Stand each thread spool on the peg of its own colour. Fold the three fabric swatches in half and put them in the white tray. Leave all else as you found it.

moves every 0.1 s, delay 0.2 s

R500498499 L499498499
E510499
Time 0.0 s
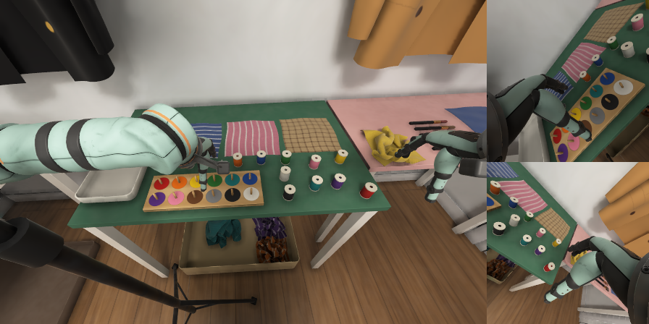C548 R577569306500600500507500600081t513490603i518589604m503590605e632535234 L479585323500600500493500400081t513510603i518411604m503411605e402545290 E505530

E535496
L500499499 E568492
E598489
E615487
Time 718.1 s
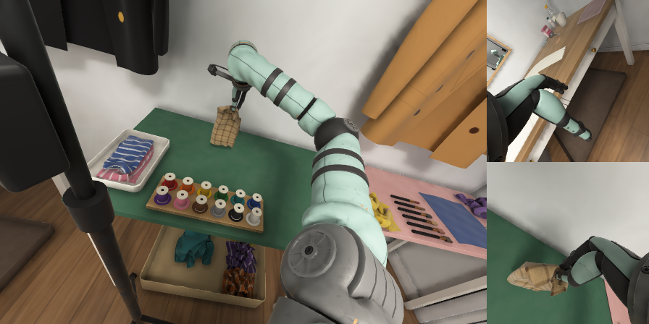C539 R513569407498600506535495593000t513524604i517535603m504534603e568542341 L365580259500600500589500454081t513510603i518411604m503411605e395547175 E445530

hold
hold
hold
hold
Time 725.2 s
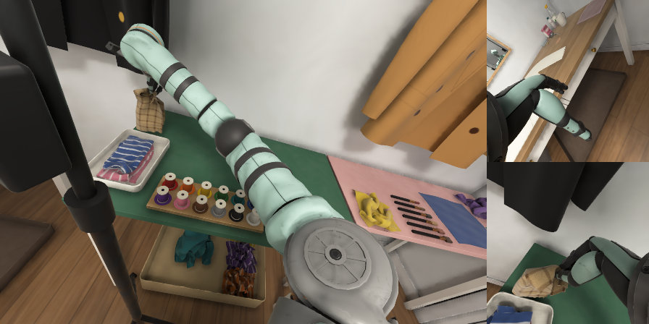C539 R447571406478595520531487594000t513524604i517536603m504534603e512556340 L365580259500600500589500454081t513510603i518411604m503411605e396547175 E445530

hold
hold
R501499499
R501500500
R501502501
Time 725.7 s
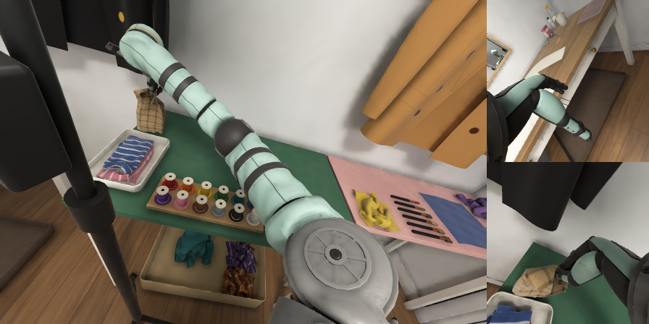C539 R447571406478595520532487594000t513524604i517536603m504534603e512557340 L365580259500600500589500454081t513510603i518411604m503411605e396547175 E445530

R501504501
R502506502
R502507501499499501500
R501508496
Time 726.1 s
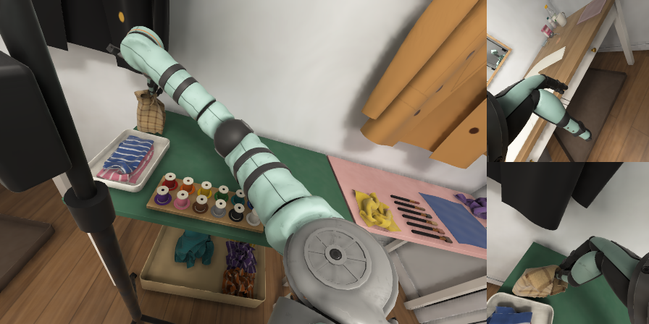C539 R447573407478595520532488594000t513524604i517536603m504534603e512557340 L365580259500600500589500454081t513510603i518411604m503411605e396547175 E445530

R500508491
R500507487499500500500
R500505484e502506500
R499504482499499500500
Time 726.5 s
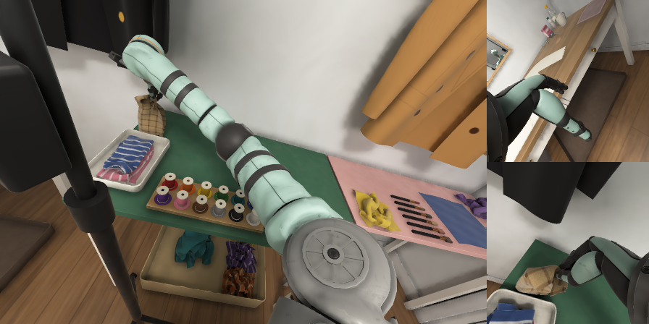C539 R447577406477595519531489594000t513524604i517536603m504534603e514560340 L365580259500600500589500454081t513510603i518411604m503411605e396547174 E445530

R499504482
R499505483498499501500
R499505483
R499505483498498500500
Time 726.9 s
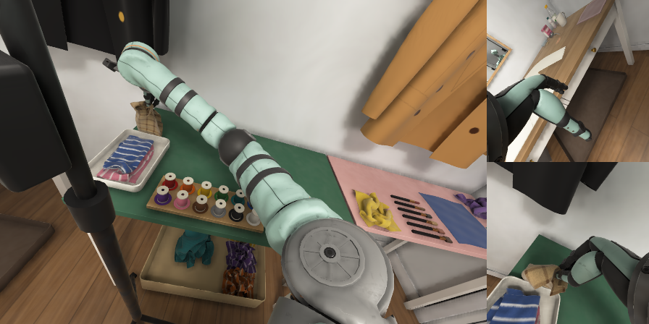C539 R446580398477596518530490595000t513524604i517536603m504534603e517564340 L365580259500600500589500454081t513510603i518411604m503411605e396547175 E445530

R499504483498497499500
R499505484498497499500
R498506484498497500500
R498507484498496500500
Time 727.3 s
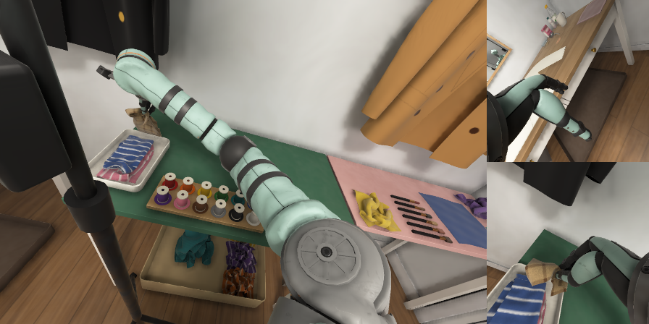C539 R445583391476596514527493596000t513524604i517536603m504534603e518568340 L365580259500600500589500454081t513510603i518411604m503411605e396547175 E445530

R498507485498496500500
R498507485498497500500
R499507485498497499500
R498507485498496499500
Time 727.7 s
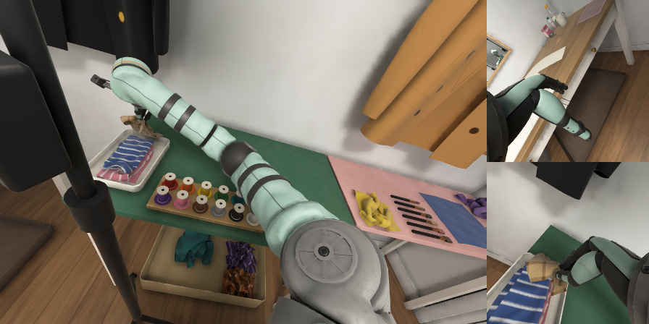C539 R444587384476596510522495597000t513524604i517536603m504534603e519572339 L365580259500600500589500454081t513510603i518411604m503411605e396547175 E445530

R498508485498496500500
R499509485497497500500e501504499
R499508486498497500500
R499508486498497499500
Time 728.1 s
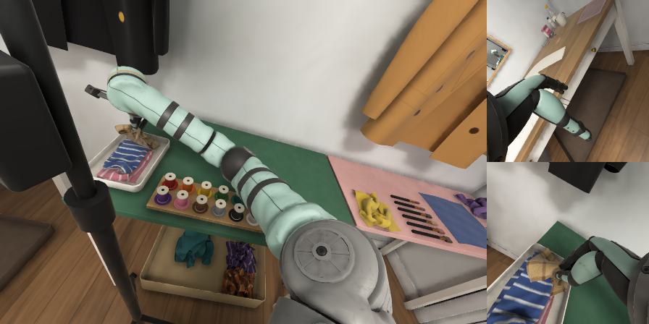C539 R443591379476597507517497599000t513524604i517536603m504534603e520574338 L365580259500600500589500454081t513510603i518411604m503411605e396547175 E445530

R498509486498496498500
R498509487499496497500
R498510487500497497500
R498510487499497497500
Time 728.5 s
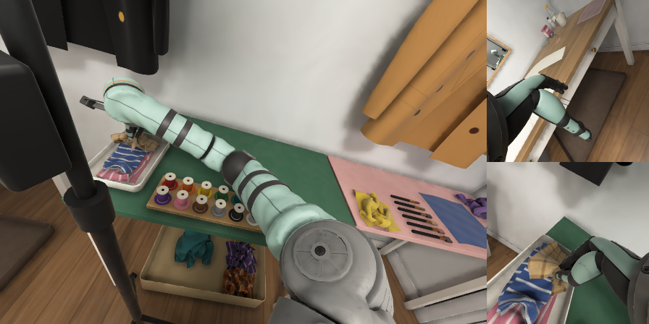C539 R442596372478597502511500599000t513524604i517536603m504534603e520577337 L365580259500600500589500454081t513510603i518411604m503411605e396547175 E445530

R498510487499497497500
R499510488499497498500
R499509489499497498500
R499507490500497498500
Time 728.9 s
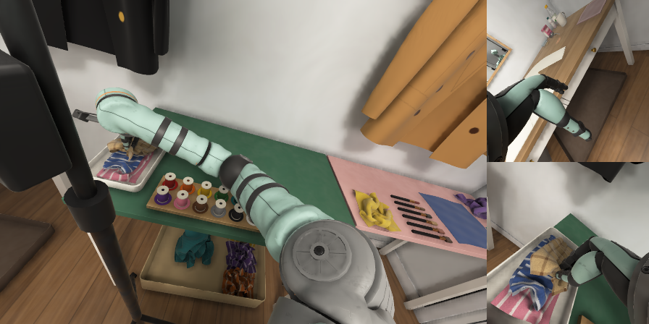C539 R441601367482598501507501600000t513524604i517536603m504534603e519579336 L365580259500600500589500454081t513510603i518411604m503411605e396547175 E445530

R499506492500498498500
R499505494499498499500
R500503494
R500502495500499499500
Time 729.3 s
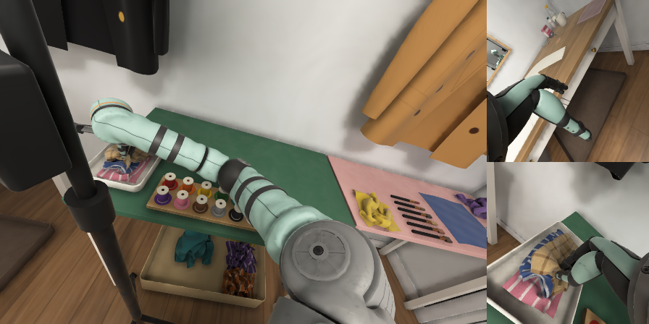C539 R440605363485599499503501600000t513524604i517536603m504534603e519581335 L365580259500600500589500454081t513510603i518411604m503411605e396547175 E445530

hold
hold
hold
hold
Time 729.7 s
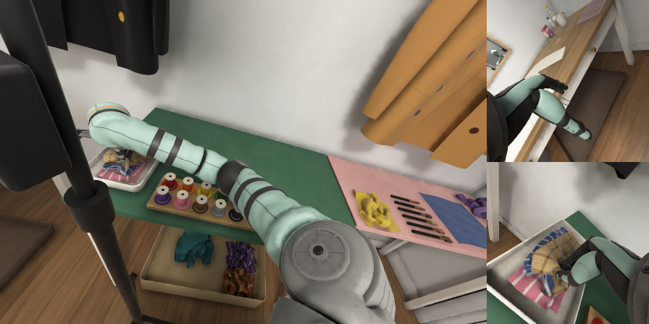C539 R440607362486599499501502600000t513524604i517536603m504534603e519582335 L365580259500600500589500454081t513510603i518411604m503411605e396547175 E445530

hold
R501500499
R501501499
R501502499500500499500
R500502499
R500503499501500499500
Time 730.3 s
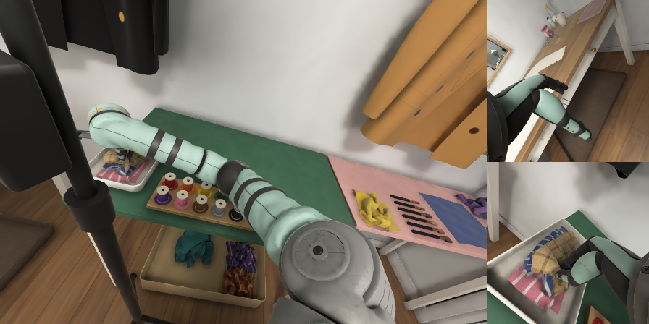C539 R440608362487599499501502600000t513524604i517536603m504534603e519582334 L365580259500600500589500454081t513510603i518411604m503411605e396547175 E445530

R501503499501500499500
R501504500
R500504500500500499500
R500504499
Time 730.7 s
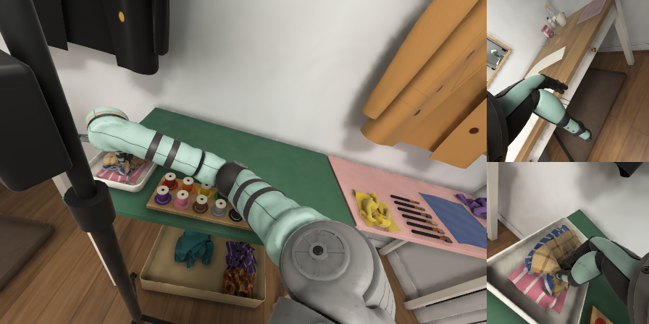C539 R439610362488599499501501600000t513524604i517536603m504534603e518583334 L365580259500600500589500454081t513510603i518411604m503411605e396547175 E445530

R501504499501500499500
R501504499501500499500
R501503499500500499500
R501501500500500499500
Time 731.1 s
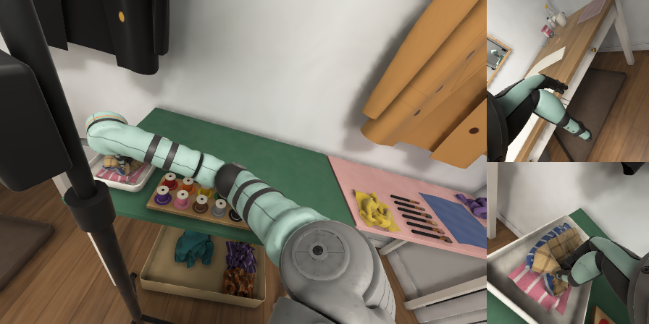C539 R439613362490599500501500600000t513524604i517536603m504534603e518583333 L365580259500600500589500454081t513510603i518411604m503411605e396547175 E445530

R500500500
R500500499
hold
hold
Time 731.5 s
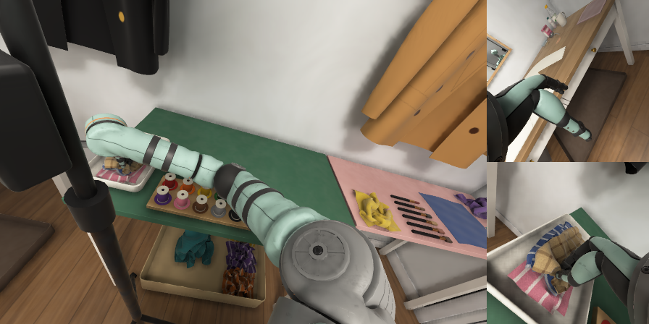C539 R439614362491600500501500600000t513524604i517536603m504534603e517584333 L365580259500600500589500454081t513510603i518411604m503411605e396547175 E445530

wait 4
R501498500
hold
hold
hold
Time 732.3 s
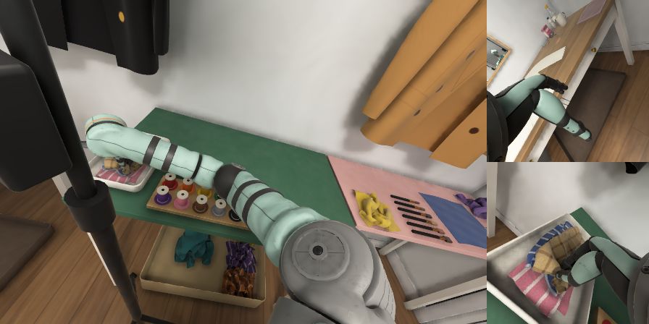C539 R439614362491600500501500600000t513524604i517536603m504534603e517584333 L365580259500600500589500454081t513510603i518411604m503411605e396547175 E445530

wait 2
R501499499
R501500499
hold
R501499499
R501499499
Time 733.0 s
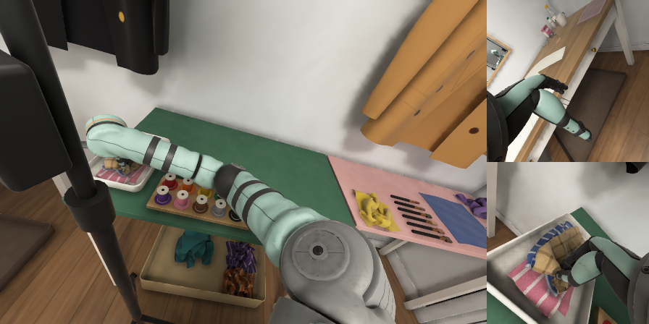C539 R439614362491600500501500600000t513524604i517536603m504534603e517584333 L365580259500600500589500454081t513510603i518411604m503411605e396547175 E445530

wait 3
Rt502527489
R501498498t501520493i499494496m500502499
Rt500504499i501513503m499516503
R501499497t499492501i501525503m499524503
R501499497t499489501i500523502m499527503
R501498497t499488501i499517500m500517500
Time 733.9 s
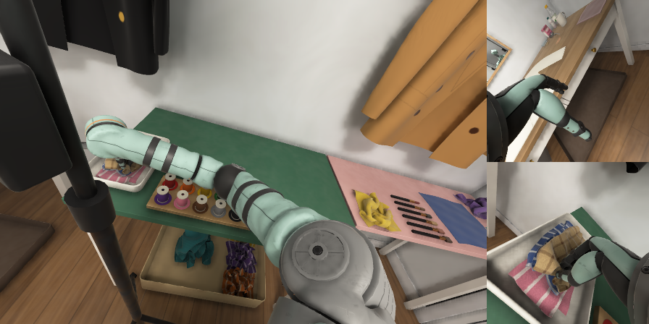C539 R439615362491600500501500600002t513527603i519541604m504542604e517584333 L365580259500600500589500454081t513510603i518411604m503411605e396547175 E445530

R501498497t500494500i499508499m500508499
R501498497t500498500
R501498497
R501498497
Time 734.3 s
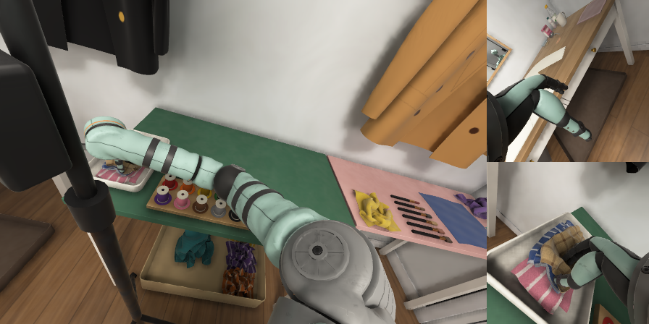C539 R439615361491600500501500600034t512516604i518562605m503563605e517584333 L365580259500600500589500454081t513510603i518411604m503411605e396547175 E445530

R501498497
R501499497
hold
R501499497
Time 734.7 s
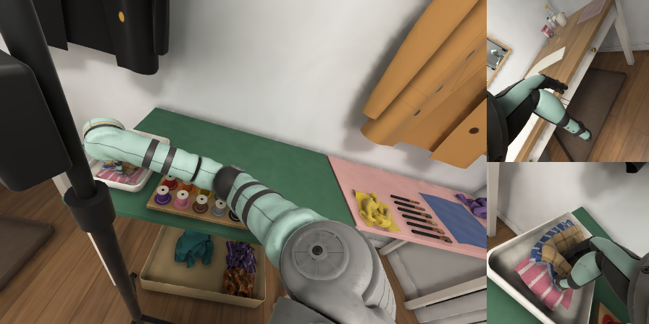C539 R439615360491600500501500600035t512516605i518563605m503563605e517585332 L365580259500600500589500454081t513510603i518411604m503411605e396547175 E445530

R501500497
hold
R501499499
hold
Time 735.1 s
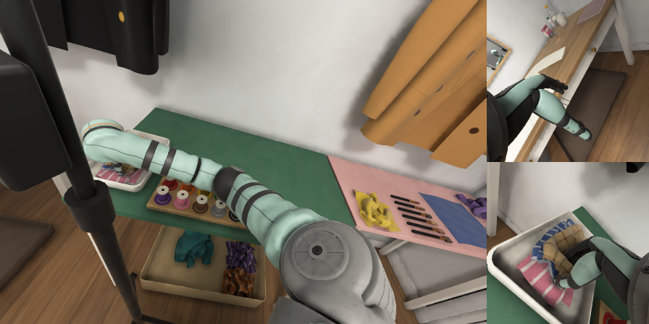C539 R439615359491600500501500600035t512516605i518563605m503563605e517585332 L365580259500600500589500454081t513510603i518411604m503411605e396547175 E445530

hold
R501496499
R500494499
R500492500
R501490500
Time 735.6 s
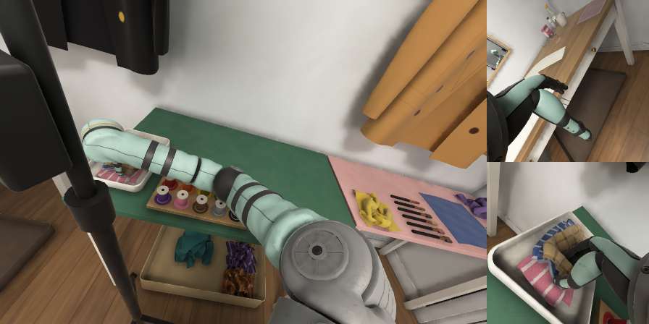C539 R439615359491600500501500600035t512516605i518563605m503563605e517585332 L365580259500600500589500454081t513510603i518411604m503411605e396547175 E445530

R501488500
R501487500
R501487500
R501486501
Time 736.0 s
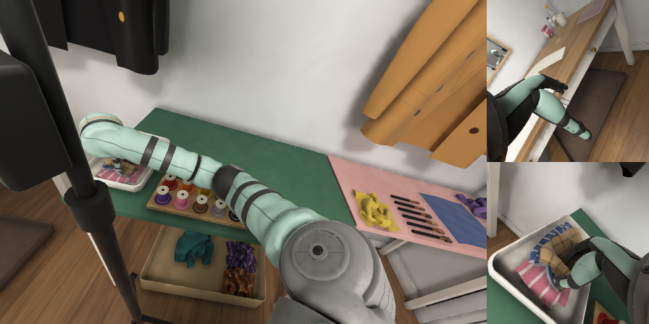C539 R439610359491600500501500600035t512516605i518563605m503563605e516584333 L365580259500600500589500454081t513510603i518411604m503411605e396547175 E445530

R502484501
R503484502
R504484504500500501500
R505484505500500502500
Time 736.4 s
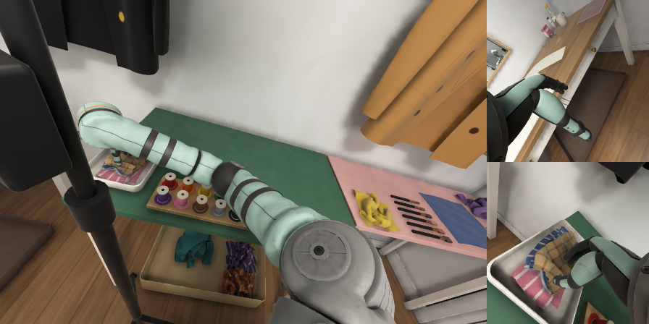C539 R439604360491600500501500600035t512516605i518563605m503563605e516582333 L365580259500600500589500454081t513510603i518411604m503411605e396547175 E445530

R506484506
R507485507500500501500
R507485507500500502500
R507485506500500502500
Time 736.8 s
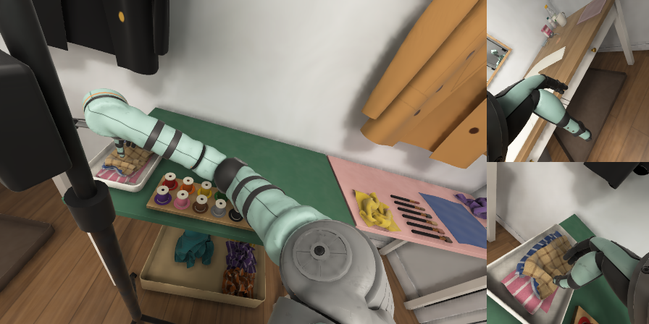C539 R441598363489599500501500600035t512516605i518563605m503563605e517579335 L365580259500600500589500454081t513510603i518411604m503411605e396547175 E445530

R506485506500500502500
R506485507501500502500
R506485506501500502500
R506485506500500502500
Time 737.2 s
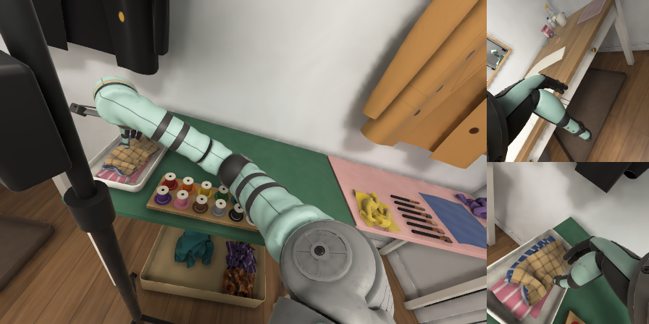C539 R443593366486599500501500600035t512516605i518563605m503563605e519578337 L365580259500600500589500454081t513510603i518411604m503411605e396547175 E445530

R506486506500500502500
R506487505500500502500
R505488504
R505489504500500502500
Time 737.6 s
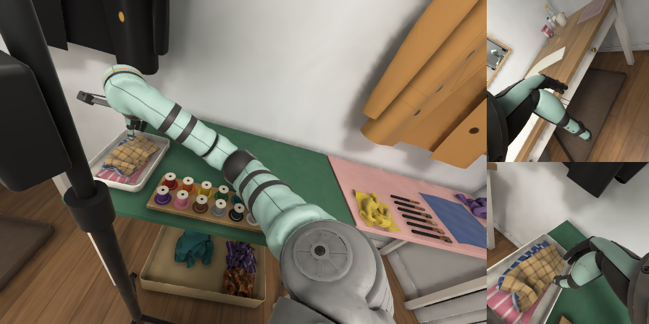C539 R446587369483599501501500600035t512516605i518563605m503563605e521575338 L365580259500600500589500454081t513510603i518411604m503411605e396547175 E445530

R504490503
R504491503500500501500
R503493502500500501500
R503494501500500501500
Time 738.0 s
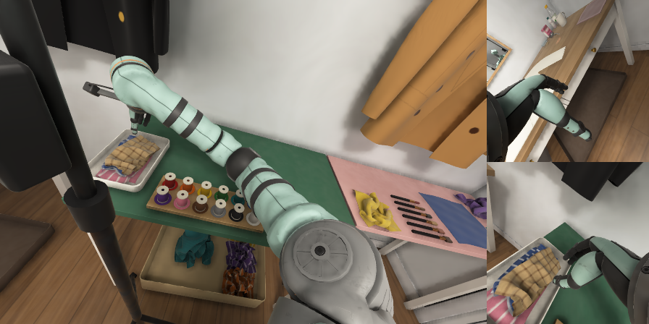C539 R447583371480598500501500600035t512516605i518563605m503563605e523573339 L365580259500600500589500454081t513510603i518411604m503411605e396547175 E445530

hold
hold
hold
R500500499500501500500t500495500i500505500m500505500
R500502498500501499500t500490500i500510500m500510500
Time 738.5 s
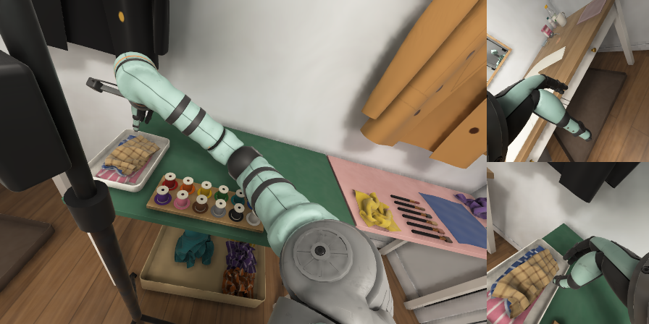C539 R448582372480598500501500600035t512516605i518563605m503563605e523573340 L365580259500600500589500454081t513510603i518411604m503411605e396547175 E445530

R500503498500501499500t500491500m500509500
R499504498500501498500
R499506497500501498500
R499507497500502498500
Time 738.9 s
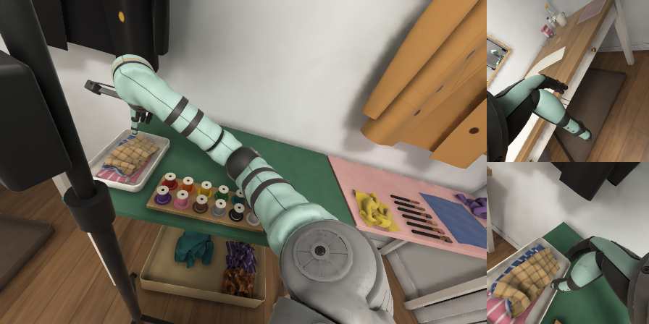C539 R447584372481598500503500600052t512508605i518572605m503572605e523573339 L365580259500600500589500454081t513510603i518411604m503411605e396547175 E445530

R499508497500502498500
R498509496500501498500
R498510496500501498500
R498510496500502498500
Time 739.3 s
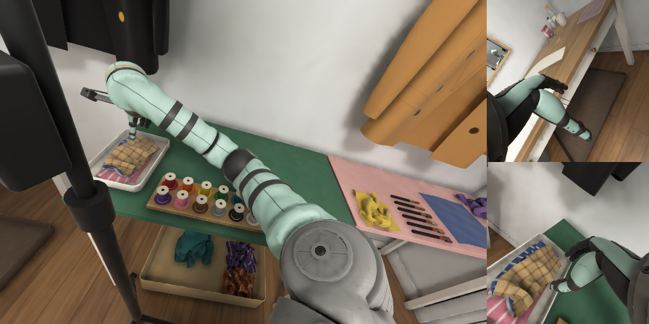C539 R446588371484599501505500600054t512506605i518573605m503573605e521575338 L365580259500600500589500454081t513510603i518411604m503411605e396547175 E445530

R498511496500502498500
R498511496500502497500
R498511496
R497511496500501498500
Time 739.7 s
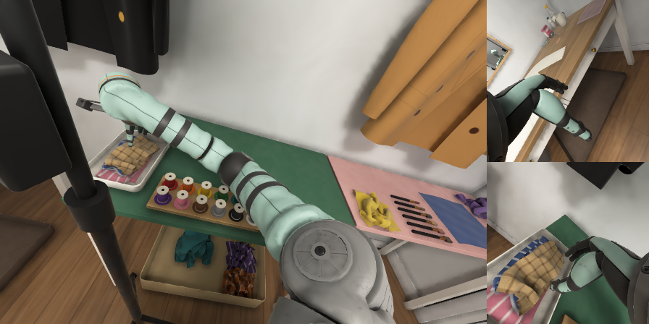C539 R445594369488599501507500600054t512506605i518573605m503573605e519577337 L365580259500600500589500454081t513510603i518411604m503411605e396547175 E445530

R498512496500502498500e494501497
R498512496500502498500
R499512497500501498500
R499511497500501498500
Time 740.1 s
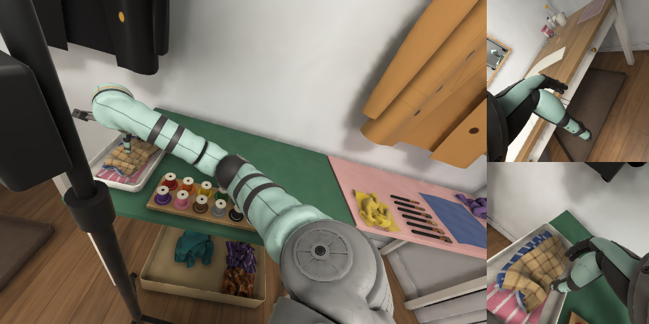C539 R444600368491600501510500599054t512506605i518573605m503573605e517578336 L365580259500600500589500454081t513510603i518411604m503411605e396547175 E445530

R499511497
R500511498500501499500
R501510499
R501510499
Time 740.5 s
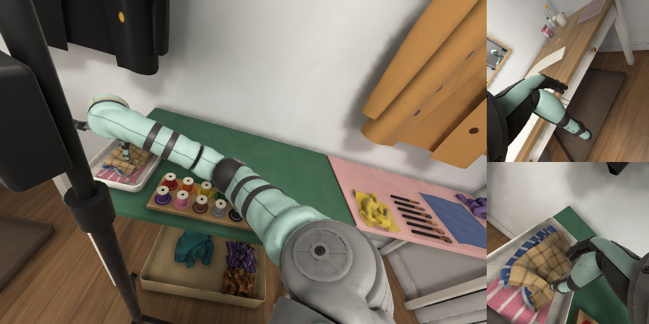C539 R443606367494600501512500599054t512506605i518573605m503573605e516580334 L365580259500600500589500454081t513510603i518411604m503411605e396547175 E445530

R501509498
R501508498
R500507499
R501505499
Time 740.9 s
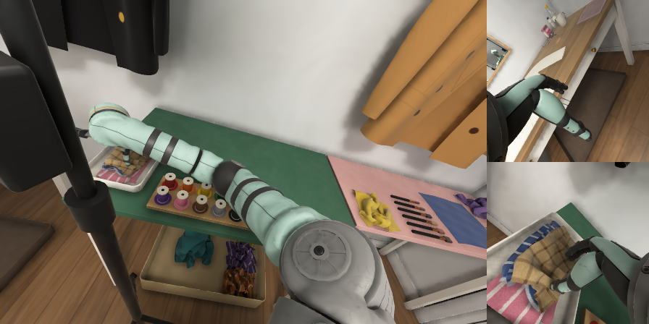C539 R443611367495600501512500599054t512506605i518573605m503573605e516582333 L365580259500600500589500454081t513510603i518411604m503411605e396547175 E445530

R501504499
R501502499
R501500499
R501499499
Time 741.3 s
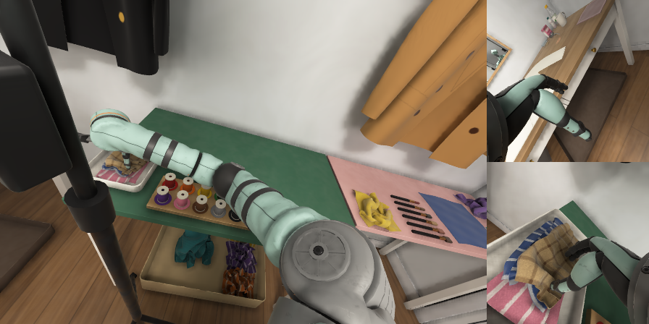C539 R443614367495600501512500599054t512506605i518573605m503573605e516583333 L365580259500600500589500454081t513510603i518411604m503411605e396547175 E445530

hold
hold
R501500499
R501501499
R501501499
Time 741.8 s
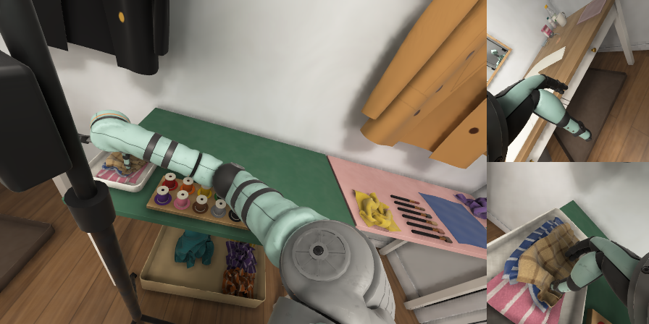C539 R443614367495600501512500599054t512506605i518573605m503573605e516583333 L365580259500600500589500454081t513510603i518411604m503411605e396547175 E445530

R501500499
hold
R501499499
hold
hold
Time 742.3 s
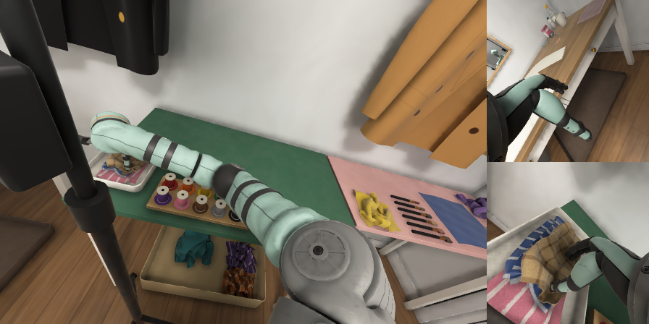C539 R443615367495600501512500599054t512506605i518573605m503573605e516583333 L365580259500600500589500454081t513510603i518411604m503411605e396547175 E445530

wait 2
R501499499
R501500499
R501500499
R501500500
hold
